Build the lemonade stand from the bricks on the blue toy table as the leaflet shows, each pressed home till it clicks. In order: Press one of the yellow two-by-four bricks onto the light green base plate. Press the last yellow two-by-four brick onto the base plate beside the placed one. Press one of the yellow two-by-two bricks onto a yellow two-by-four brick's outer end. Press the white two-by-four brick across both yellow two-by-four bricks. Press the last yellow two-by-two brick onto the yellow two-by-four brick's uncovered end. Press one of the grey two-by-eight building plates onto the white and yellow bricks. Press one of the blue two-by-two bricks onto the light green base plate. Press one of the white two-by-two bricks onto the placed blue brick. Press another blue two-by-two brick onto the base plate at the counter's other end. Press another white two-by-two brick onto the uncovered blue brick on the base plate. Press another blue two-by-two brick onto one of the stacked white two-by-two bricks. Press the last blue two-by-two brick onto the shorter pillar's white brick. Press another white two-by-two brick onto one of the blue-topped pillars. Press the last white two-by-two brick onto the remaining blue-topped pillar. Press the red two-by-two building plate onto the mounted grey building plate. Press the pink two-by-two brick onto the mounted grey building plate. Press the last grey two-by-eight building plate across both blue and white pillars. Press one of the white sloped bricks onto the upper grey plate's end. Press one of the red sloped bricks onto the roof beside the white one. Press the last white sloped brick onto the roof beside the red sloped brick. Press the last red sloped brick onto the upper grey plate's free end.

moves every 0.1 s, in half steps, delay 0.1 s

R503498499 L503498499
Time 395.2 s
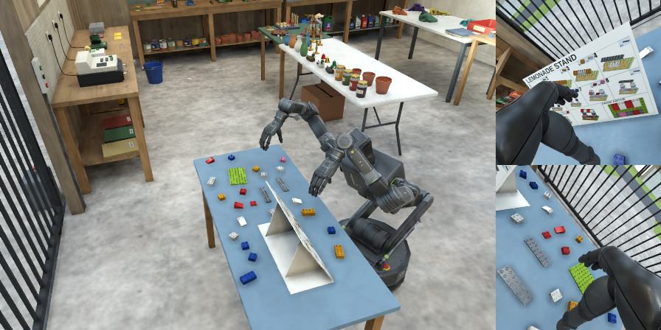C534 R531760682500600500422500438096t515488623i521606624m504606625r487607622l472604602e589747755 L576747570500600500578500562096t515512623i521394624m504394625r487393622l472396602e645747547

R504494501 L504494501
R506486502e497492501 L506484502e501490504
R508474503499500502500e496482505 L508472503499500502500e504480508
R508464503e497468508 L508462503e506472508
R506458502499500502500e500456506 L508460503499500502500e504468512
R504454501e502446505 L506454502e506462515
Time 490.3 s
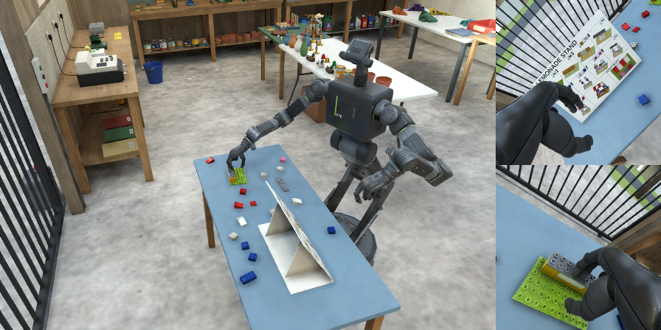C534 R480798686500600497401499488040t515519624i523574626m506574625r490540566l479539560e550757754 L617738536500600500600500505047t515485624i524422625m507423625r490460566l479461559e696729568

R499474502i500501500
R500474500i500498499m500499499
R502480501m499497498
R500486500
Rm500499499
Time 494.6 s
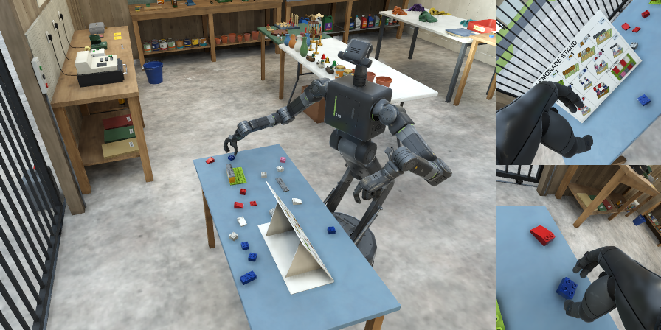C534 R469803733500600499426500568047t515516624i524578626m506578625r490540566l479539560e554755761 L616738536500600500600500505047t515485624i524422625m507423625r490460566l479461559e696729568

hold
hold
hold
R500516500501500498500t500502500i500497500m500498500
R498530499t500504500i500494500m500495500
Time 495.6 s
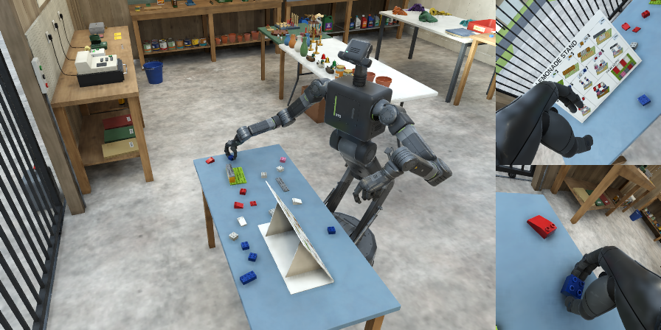C534 R469811734500600500428500569032t515522624i524568626m506570625r490540566l479539560e554758758 L616738536500600500600500505047t515485624i524422625m507423625r490460566l479461559e696729568

R500500500t500504500i499494500m500495500
Rt500499500i499499499m500498500
Rt501513497i499493498m500496498r500500499l500500499
Rt502526493i498487496m500490496r500500497l500500497
Rt503535487i498483494m499486494l501500497
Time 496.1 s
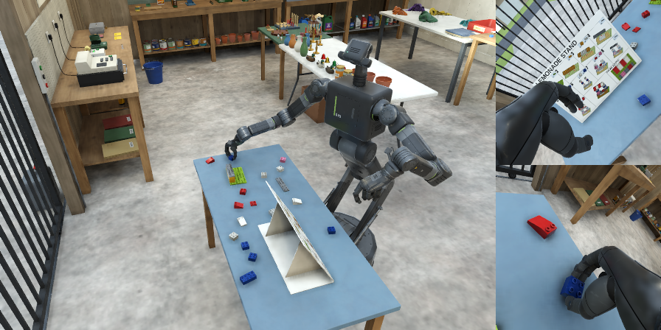C534 R469811734500600500428500569027t515523624i524565626m506566625r490540566l479539559e554758758 L616738536500600500600500505047t515485624i524422625m507423625r490460566l479461559e696729568

Ri497483494m499486494r500500497
Rt504534487i497481493m499484493r500500497l501501498
Rt504533488l501500498
R499486502500492500500r500500497l500500498
R499464502500482500500
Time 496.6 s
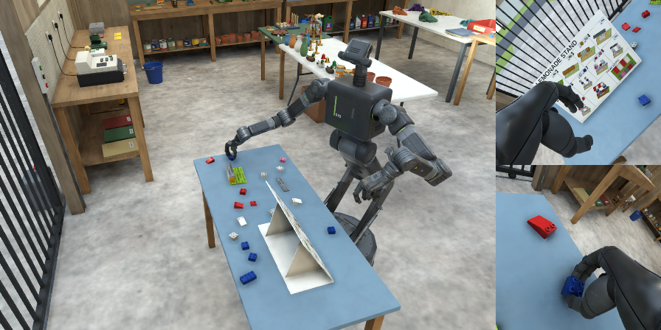C534 R469811734500600500428500569026t515525624i523565626m505566625r490540561l479540555e554758758 L616738536500600500600500505047t515485624i524422625m507423625r490460566l479461559e696729568

R499442502500466500500r500501497l500500498
R500430500500450500500
R503430490500438500500r500501498l500501498
R508436473498432499500e499446563
R516450454498432499500e496450550
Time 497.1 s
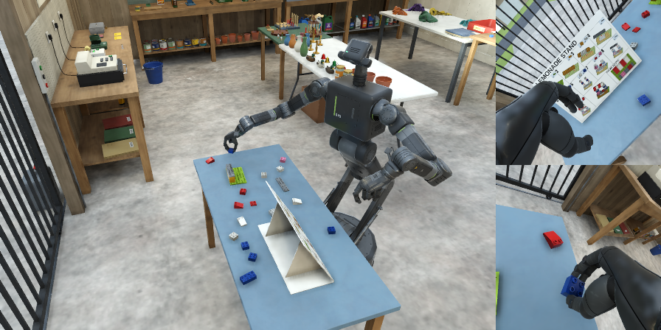C534 R469796732500600501407500537026t515525624i523565626m505566625r490541558l478540552e555751770 L616738536500600500600500505047t515485624i524422625m507423625r490460566l479461559e696729568

R518464441498432499500r500501499l500501499
R521478433498434499500
R523488432500434500500
R524494427500434500500r499501499
R524496427498432499500
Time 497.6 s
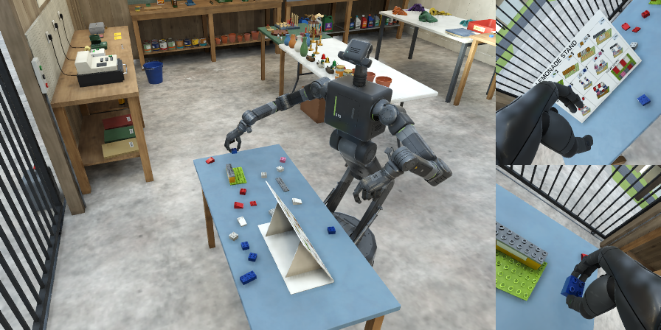C534 R475789717500600501402500478026t515525624i523565626m505566625r490542556l478541551e554741779 L616738536500600500600500505047t515485624i524422625m507423625r490460566l479461559e696729568

R522498429498434499500
R522498429498432499500
R522500429498432499500
R522500429498432499500
R522504429497434500500
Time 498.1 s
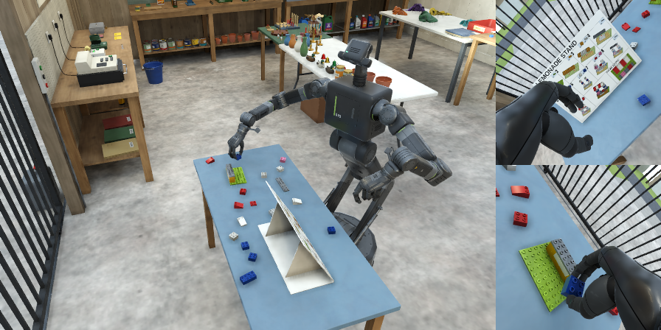C534 R481789699500600501431501428026t515525624i523565626m505566625r489543556l478541551e548737776 L616738536500600500600500505047t515485624i524422625m507423625r490460566l479461559e696729568

R522508429498434499500
R523518432498434499500
R520528435498434499500
R517542445500432500500
R513552457499432502500
